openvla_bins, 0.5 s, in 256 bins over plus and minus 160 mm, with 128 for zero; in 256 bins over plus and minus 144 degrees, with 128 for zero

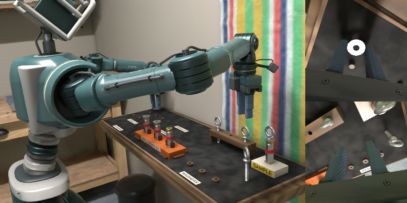R 284 33 948, 8 96 25, 23 23 -95, 34. L 19 28 1630, 9 96 26, 68 13 -72, 29. Base. Camera 484, -8 -96 -25

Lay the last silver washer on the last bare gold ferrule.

128 128 128 128 128 128 80 133 125 38 128 128 128 61 128 128 128
